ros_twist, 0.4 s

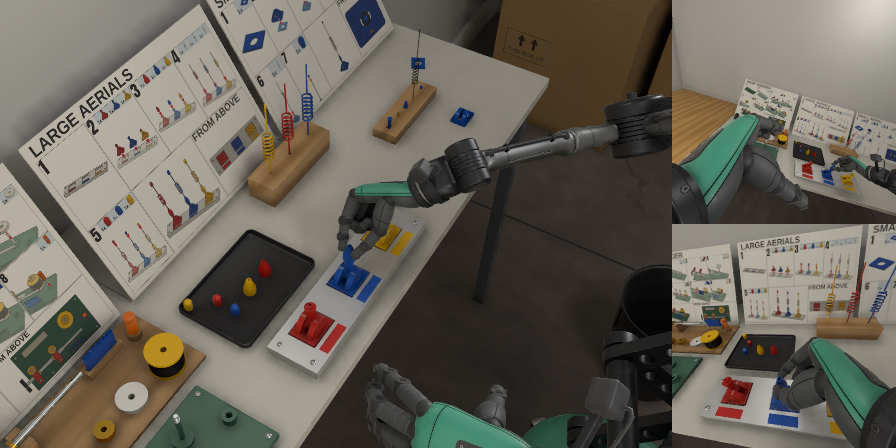R 567 -130 99, 32 59 -75, 87 -49 -1, 3, tips 15 32 124, 16 58 126, 6 43 74, -10 41 66, -21 39 60. L 408 246 371, 21 -80 -57, -98 -14 -17, 96, tips 15 12 123, 21 -106 124, 4 -106 125, -13 -107 122, -28 -104 102. Base. Camera 423 661 1081, 14 -64 -76, -98 -20 0

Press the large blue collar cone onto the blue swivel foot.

right_twist: {linear: {x: 0.000, y: 0.000, z: 0.000}, angular: {x: 0.00, y: 0.00, z: 0.00}}
right_gripper: {position: 0.000}
right_thumb: {thumb_x: 0.004, thumb_y: 0.020, thumb_z: -0.009}
right_index: {index_x: 0.005, index_y: -0.025, index_z: -0.012}
right_middle: {middle_x: 0.000, middle_y: 0.000, middle_z: -0.008}
right_ring: {ring_x: 0.000, ring_y: 0.000, ring_z: -0.008}
right_little: {little_x: 0.002, little_y: 0.000, little_z: -0.008}
left_twist: {linear: {x: 0.000, y: 0.000, z: 0.000}, angular: {x: 0.00, y: 0.00, z: 0.00}}
left_gripper: {position: 0.096}
left_thumb: {thumb_x: 0.000, thumb_y: 0.000, thumb_z: 0.000}
left_index: {index_x: 0.000, index_y: 0.000, index_z: 0.000}
left_middle: {middle_x: 0.000, middle_y: 0.000, middle_z: 0.000}
left_ring: {ring_x: 0.000, ring_y: 0.000, ring_z: 0.000}
left_little: {little_x: 0.000, little_y: 0.000, little_z: 0.000}
cmd_vel: {linear: {x: 0.000, y: 0.000}, angular: {z: 0.000}}
